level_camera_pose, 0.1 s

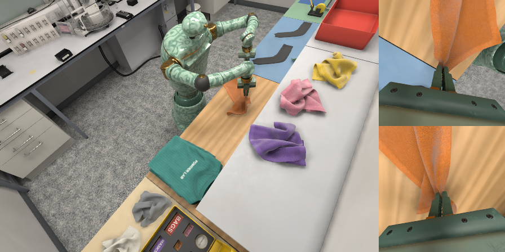R 262 956 877, 8 100 -5, 99 -9 -11, 4. L 311 934 1141, 10 99 -7, -93 12 34, 4. Base. Camera 1054, -10 82 56, 99 12 0
R565739469508600495599491489004 L578734535510599493407512534004 B500500500

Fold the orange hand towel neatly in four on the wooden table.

R557732470510599494597489479000 L576728535512599492408514536000
